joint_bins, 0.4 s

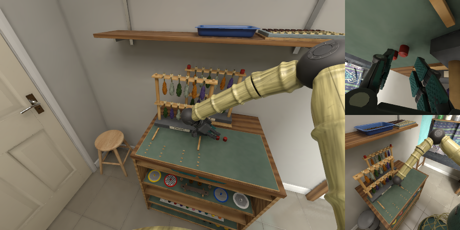R joints 118 9 43 103 84 86 -31, 761 -100 76, 33 -66 -67, 89 45 0, 42. Torso joints 644. Camera 135 18 647, 78 17 -60, 21 -98 0

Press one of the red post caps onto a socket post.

122 132 120 125 119 121 127 96 128
